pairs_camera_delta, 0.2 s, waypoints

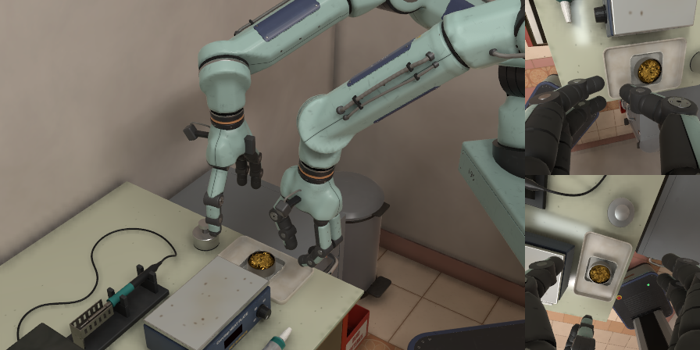R -57 49 1368, 3 81 58, 38 -55 74, 132, tips 0 -78 177, 15 77 178, -15 77 178. L 69 129 1295, -10 75 65, -77 -48 43, 18, tips 0 21 177, 15 -20 178, -15 -20 178. Camera 1711, -2 -82 -57

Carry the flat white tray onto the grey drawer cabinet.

R: position x=-2 y=+22 z=+3 rotation rx=-0.3 ry=+7.9 rz=+6.1 grip=+1 thumb thumb_x=+0 thumb_y=-1 thumb_z=-1 index index_x=+0 index_y=+0 index_z=+0 middle middle_x=+0 middle_y=+0 middle_z=+0 | L: position x=+0 y=+3 z=+3 rotation rx=+0.0 ry=-1.9 rz=-0.7 grip=+1 thumb thumb_x=+0 thumb_y=+0 thumb_z=+0 index index_x=+0 index_y=-1 index_z=+0 middle middle_x=+0 middle_y=-1 middle_z=+0
